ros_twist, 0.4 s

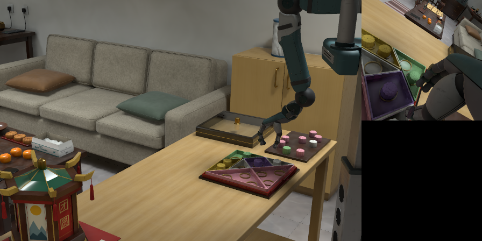R 190 355 99, -14 9 -99, 60 80 -2, 39, tips 15 20 125, 21 74 125, 4 74 125. Base. Camera -1663 601 834, 94 5 -33, 6 -100 1

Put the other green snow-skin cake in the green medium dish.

twist: {linear: {x: 0.204, y: -0.168, z: -0.009}, angular: {x: -0.18, y: -0.25, z: -0.26}}
gripper: {position: 0.039}
thumb: {thumb_x: 0.000, thumb_y: 0.000, thumb_z: 0.000}
index: {index_x: 0.000, index_y: 0.000, index_z: 0.000}
middle: {middle_x: 0.000, middle_y: 0.000, middle_z: 0.000}
cmd_vel: {linear: {x: 0.000, y: 0.000}, angular: {z: 0.000}}
